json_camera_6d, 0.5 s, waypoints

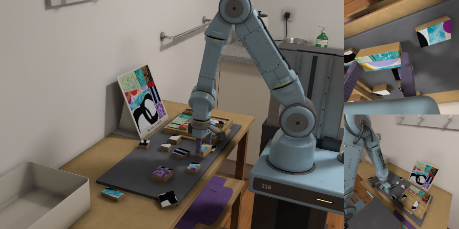R 98 124 1541, -3 93 37, -52 31 -80, 66. Camera 757, 3 -93 -37
{"arm": {"position": [0.098, 0.124, 1.541], "rotation": [0.852, 0.218, -0.477, -0.524, 0.306, -0.795], "gripper": 0.066}}

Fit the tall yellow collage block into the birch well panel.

{"arm": {"position": [0.101, 0.064, 1.596], "rotation": [0.308, 0.364, -0.879, -0.951, 0.091, -0.296], "gripper": 0.057}}
